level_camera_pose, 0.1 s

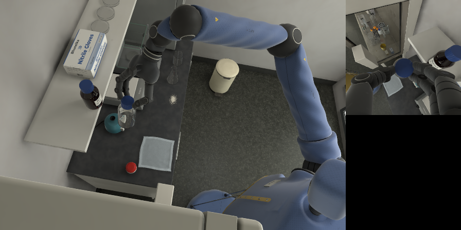R -93 734 402, -39 81 -43, -76 -2 65, 34, tips 0 -29 176, 15 31 178, -15 24 177. Camera 2285, 8 90 42, 100 -8 0
R477684351461581457424498565034t500500500i500500500m500500500

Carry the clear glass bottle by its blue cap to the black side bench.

R485693357464583458423499564019t500523491i500476492m500490497
